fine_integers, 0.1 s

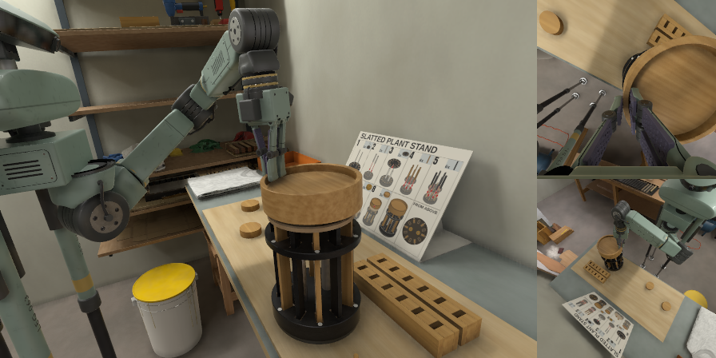R 595 -161 1108, 3 -3 -100, 58 -81 4, 10. Base. Camera 447 -702 1272, 24 92 -31, 96 -28 -9
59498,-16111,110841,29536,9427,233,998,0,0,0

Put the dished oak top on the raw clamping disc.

59446,-16021,110846,29452,9396,279,45,9,3,0
